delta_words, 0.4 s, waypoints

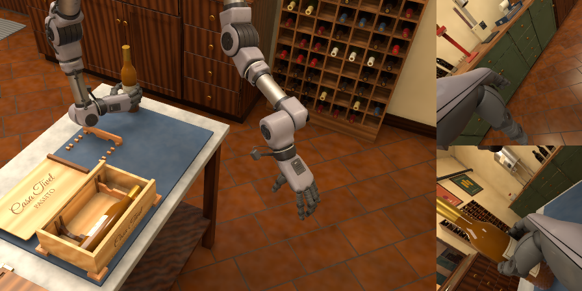R -287 990 1393, 25 1 97, 97 0 -25, 46, tips 14 14 124, 23 75 125, 5 76 125, -13 76 122, -34 75 109. L 246 955 817, 0 100 0, -64 0 77, 96, tips 15 12 123, 26 -105 124, 5 -106 125, -16 -106 122, -40 -102 103. Base. Camera 1115, 3 68 74, 100 -5 0

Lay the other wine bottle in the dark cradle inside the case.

R right 7 up 72 near 124 tipnear 18 ccw 4 tipleft 8 close 15t503531493i499485497m500491498r500495500l500498500 L right 0 B500500500
